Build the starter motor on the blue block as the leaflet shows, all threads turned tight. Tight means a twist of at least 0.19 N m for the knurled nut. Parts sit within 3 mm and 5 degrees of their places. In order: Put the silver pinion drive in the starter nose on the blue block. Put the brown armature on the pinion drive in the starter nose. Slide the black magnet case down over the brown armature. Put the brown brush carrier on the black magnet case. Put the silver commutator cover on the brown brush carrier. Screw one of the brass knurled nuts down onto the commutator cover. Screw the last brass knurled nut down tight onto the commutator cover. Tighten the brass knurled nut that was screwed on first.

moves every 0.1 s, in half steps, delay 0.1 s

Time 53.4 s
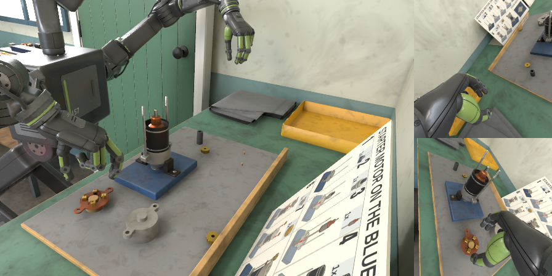C529 R445588366499600499597501525064t515507624i524586625m506586626r490540566l479539560e358566335 L523548484501600500444500583032t515477625i524430625m506429625r490460566l478461559e460523554

R498520500
R500506502
hold
hold
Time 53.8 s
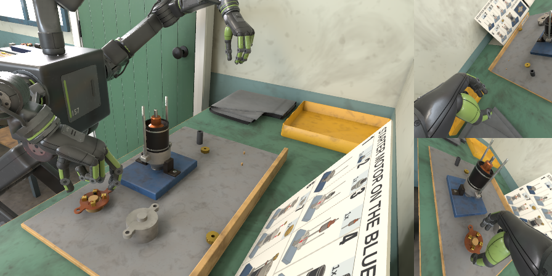C529 R445592365500600499597501525064t515507624i524586625m506586626r490540566l479539560e354567336 L523548484501600500444500583032t515477625i524430625m506429625r490460566l478461559e460523554

R501510502502498500500
R503522503t500505500i500498500m500497499l500500499
R502528500t500503500i500497500l500499500
R500526500t500505500m500497500l500500499
